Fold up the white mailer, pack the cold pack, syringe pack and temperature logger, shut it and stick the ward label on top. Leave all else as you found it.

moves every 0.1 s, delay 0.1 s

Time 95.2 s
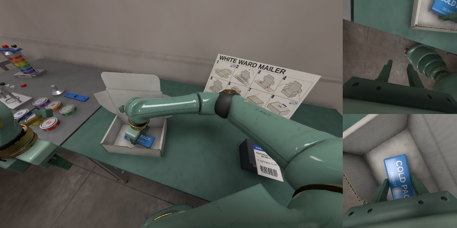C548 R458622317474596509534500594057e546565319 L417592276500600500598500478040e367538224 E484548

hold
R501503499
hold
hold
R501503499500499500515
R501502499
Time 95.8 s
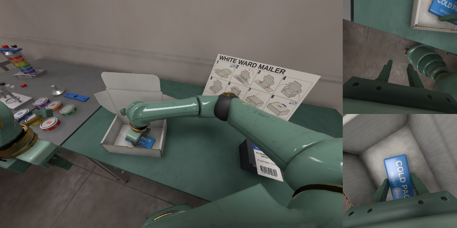C548 R458624317474596510534500594057e546567318 L417593276500600500598500478040e367538224 E484548

R501500500499500500500
R500491500
R500470500
R501451499
R505446498
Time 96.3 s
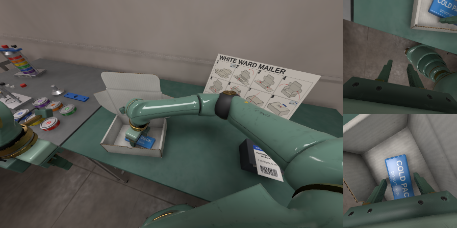C548 R458619317474596509534500594072e546564319 L417592276500600500598500478040e367538224 E484548

R512451495500502499500
R527464490499504497500
R542477485497505496500e530480506
R552486482497506496500
R556491481497507495500
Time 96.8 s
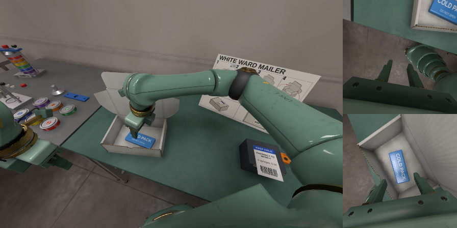C548 R470597313477597509538500592072e554548324 L417592276500600500598500478040e367538224 E484548

R558493480496508494500
R558493479496508494500
R558493483496508495500
R559494490496507495500e549491485
R559497500496507494500e552496480
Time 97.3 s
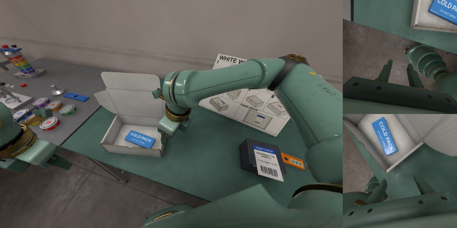C548 R501592305486599507551502586072e579539322 L417592276500600500598500478040e367538224 E484548

R559499509497508494500
R559500514497508494500
R559500515496507495500
R559500514497506495500
R559500513498506495500
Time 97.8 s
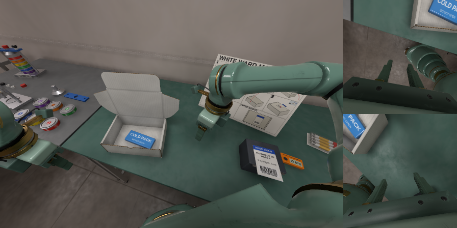C548 R532592310495600502562501578072e608539308 L417593276500600500598500478040e367538224 E484548

R559500508498504497500
R560500503
R561499500
R560499499500499499500
R560500499
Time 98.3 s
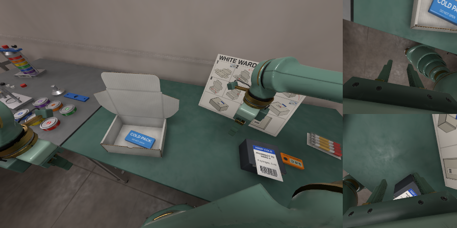C548 R564592316499600500567501575072e630539281 L417593276500600500598500478040e367538224 E484548

R560500499
R561500499500499499500e510503453
R561500499e506506459
R560501499500499499500
R560502499
